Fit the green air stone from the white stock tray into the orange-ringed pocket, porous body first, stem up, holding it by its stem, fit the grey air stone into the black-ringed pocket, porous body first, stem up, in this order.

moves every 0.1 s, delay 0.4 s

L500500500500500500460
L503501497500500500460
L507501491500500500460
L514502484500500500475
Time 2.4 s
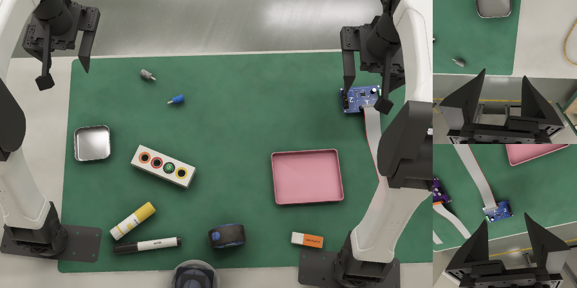C573 R569708344500600498400500510075 L422710357500600498400500509075

L522501478
L530501472
L536502466
L541504460501500501500
L544505457
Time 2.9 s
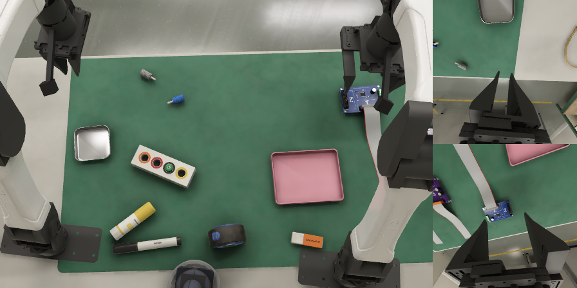C573 R569709344500600498400500510075 L425710354500600498400501509022

L546506455
L545506453
L544507453
L544508454501499501500
L543508458
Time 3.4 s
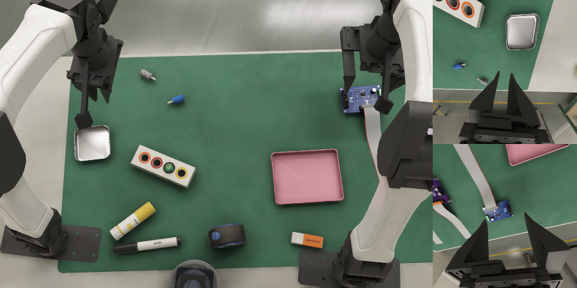C573 R569709344500600498400500510075 L441712339500600499400500510022

L541509462
L536508467501500500500
L529508473
L521509479
L513512486
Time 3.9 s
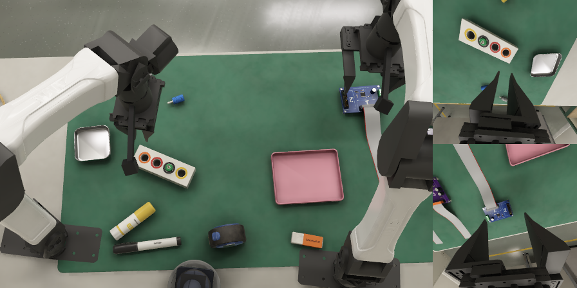C573 R569709344500600498400500510075 L461715320500600499400500509022

L507511493
hold
hold
hold
hold
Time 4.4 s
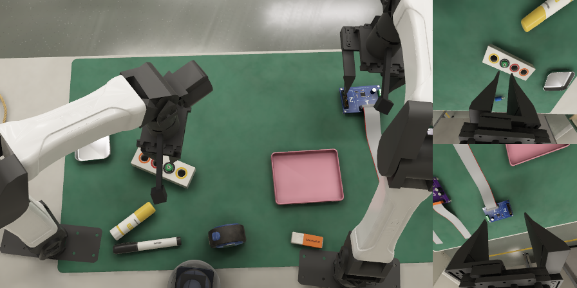C573 R569709344500600498400500510075 L472719310501600499400501509022

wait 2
L498507500500498501494
L497512500499496502500
L497516499499495502500
L498517500
L498516501
L499514501500499501500
L499510501
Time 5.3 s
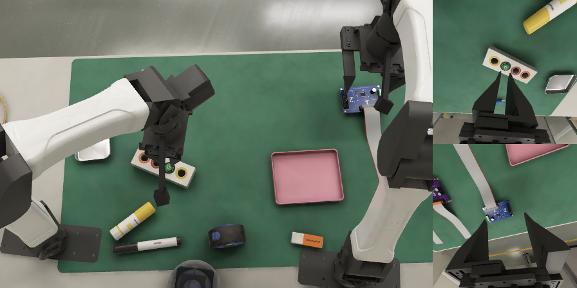C573 R569709344500600498400500510075 L472721310500600499400500507016

hold
hold
L499502500500499501484
hold
hold
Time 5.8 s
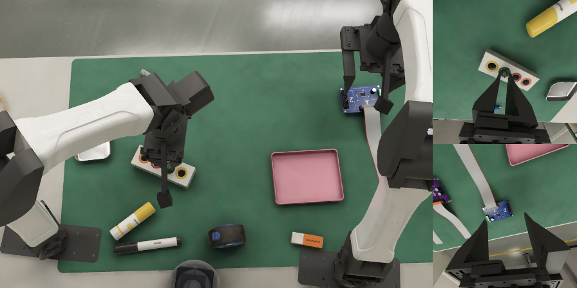C573 R569708344500600498400500510075 L472726310499600498400499505016

hold
hold
hold
L499497500
L499492500
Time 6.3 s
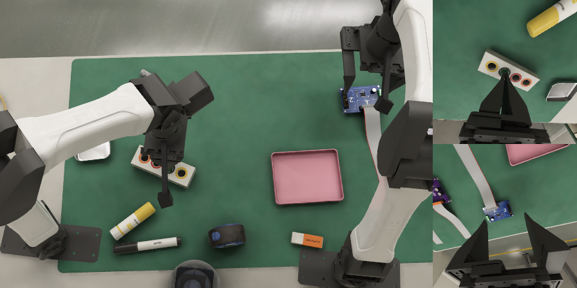C573 R569708344500600498400500510075 L472727310499600498400499504003

L499487501
L499484502
L497481503
L493479505501500499500
L483483508
L474488511501500498500
L470495512500500498500
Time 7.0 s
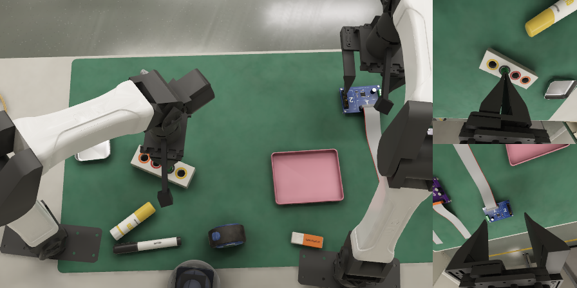C573 R569708344500600498400500510075 L471724310498600498400498504003

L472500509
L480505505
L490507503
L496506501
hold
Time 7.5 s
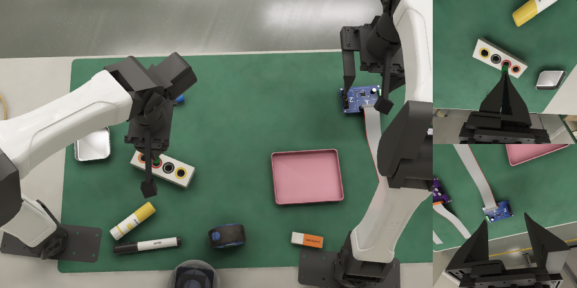C573 R569708344500600498400500510075 L464718314500600499400500504003

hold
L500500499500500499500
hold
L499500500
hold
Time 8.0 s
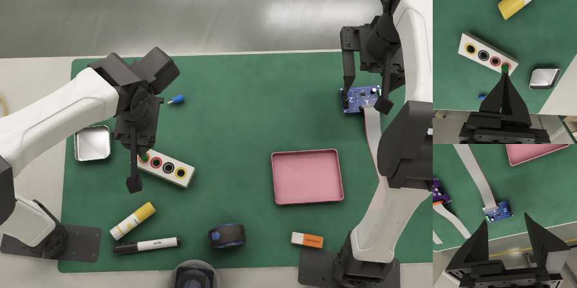C573 R569708344500600498400500510075 L459720315500600498400500504003

hold
hold
L498501502501501500500
L497501504502501501500
hold
L498500502501500501500
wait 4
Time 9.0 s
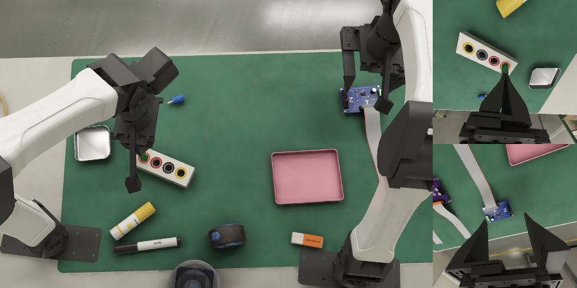C573 R569708344500600498400500510075 L458720316499600499400499505003

hold
L500501501
hold
L499502502
L499503502
L500505501
L499507501
hold
L499504500
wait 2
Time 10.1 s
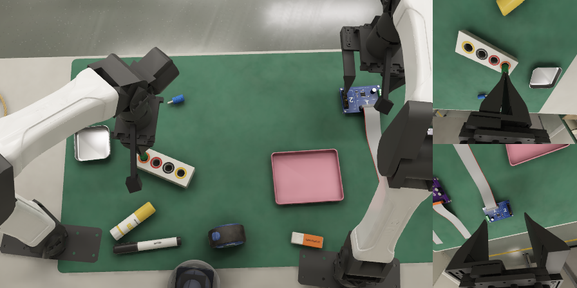C573 R569708344500600498400500510075 L459721316499600500400499505003

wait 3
L499505501
L499506501
L499506501
L500505501
hold
hold
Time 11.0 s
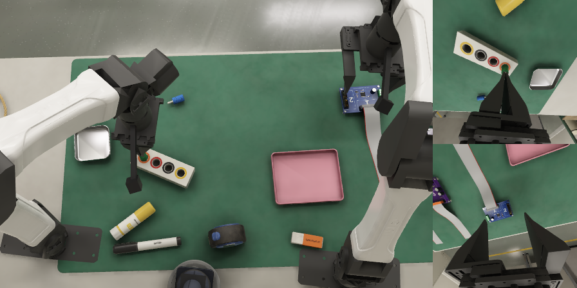C573 R569708344500600498400500510075 L458723316499600500400499505003

hold
L499505501
L499507501
L499509500
L500509500
L499508501
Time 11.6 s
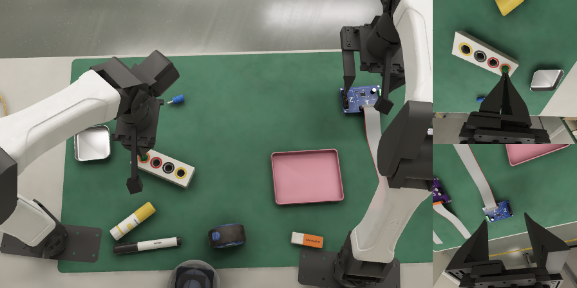C573 R569708344500600498400500510075 L459724316499600500400499505003

L499507502501500501510
L499505501
hold
hold
hold
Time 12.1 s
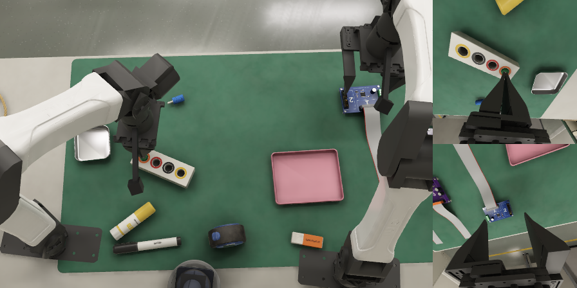C573 R569708344500600498400500510075 L459727316499600500400499505003

hold
L499494499
L500486500500499501500
L500476506502494503500
L502470515505489506513
L503472528508482510500
L503481539511475514500
L503491544514471516500
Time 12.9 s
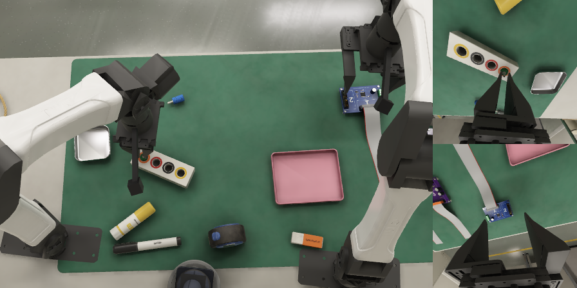C573 R569708344500600498400500510075 L458726316498600500400498505013

L501498546516468517500
L501501546519468516500
L501503547522469515500
L502505548525470514500
L502507548526472513500
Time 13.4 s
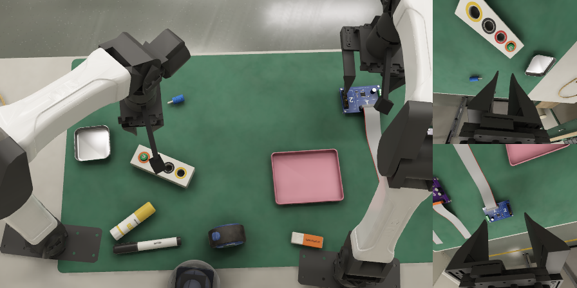C573 R569708344500600498400500510075 L459716327482598509404485477026

L503511546526475511500
L503515544526478510500
L502518537523483508500
L502520528518487506500
L500520517512492504500
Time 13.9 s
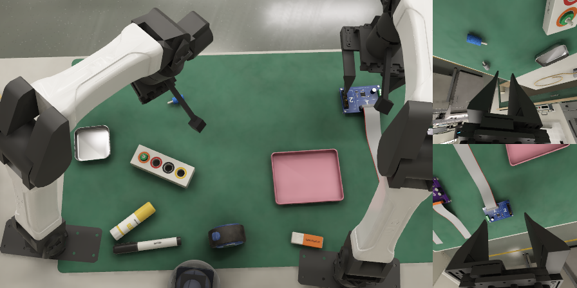C573 R569708344500600498400500510075 L460718347454585524429481432026

L500518509507495502500
L500512504504498501500
hold
hold
hold
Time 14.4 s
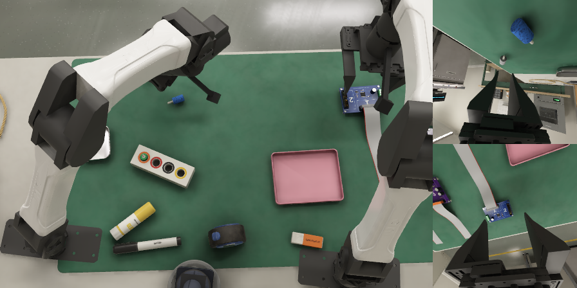C573 R569708344500600498400500510075 L460725361438570535450498414026

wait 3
L498507500500500501491
L496512500500499501500
L497516499
L498517500
L499515500
